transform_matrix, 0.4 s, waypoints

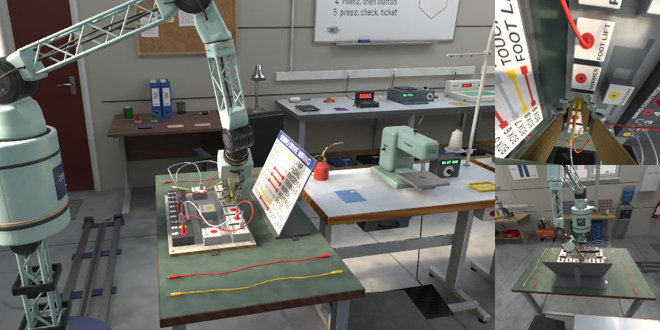R 748 36 883, 0 50 -87, -100 1 0, 19. Base. Camera 489 -1459 1556, 20 92 -34, 98 -21 0
matrix: -0.007 -1.000 0.004 0.748 -0.865 0.008 0.501 0.036 -0.501 0.000 -0.865 0.883; gripper: 0.019
base: 0.000 0.000 0.000

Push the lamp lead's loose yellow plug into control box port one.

matrix: -0.007 -1.000 0.002 0.748 -0.864 0.007 0.503 0.027 -0.503 0.002 -0.864 0.897
